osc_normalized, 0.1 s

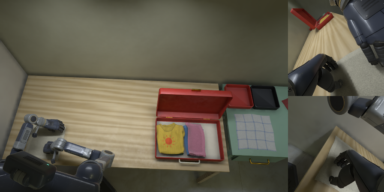R 294 157 799, -1 0 -100, 13 99 0, 42, tips 15 18 125, 21 75 125, 4 74 126, -12 75 122, -28 77 109. L 455 150 800, 0 0 -100, -3 100 0, 40, tips 15 -19 124, 21 -75 125, 4 -75 126, -13 -75 122, -28 -76 109. Base. Camera -108 -444 2450, 46 -2 -89, 0 -100 3

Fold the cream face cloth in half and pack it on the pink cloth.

[0.002, 0.015, 0.022, -0.002, -0.002, 0.005, 0.11, 0.000, 0.000, 0.000, 0.000, 0.000, 0.000, 0.000, 0.000, 0.000, 0.000, 0.000, 0.000, 0.000, 0.008, 0.000, 0.003, 0.009, 0.020, 0.002, 0.006, -0.007, 0.13, 0.000, 0.000, 0.000, 0.000, 0.000, 0.000, 0.000, 0.000, 0.000, 0.000, 0.000, 0.000, 0.000, -0.008, 0.000, 0.000, 0.000, 0.000]
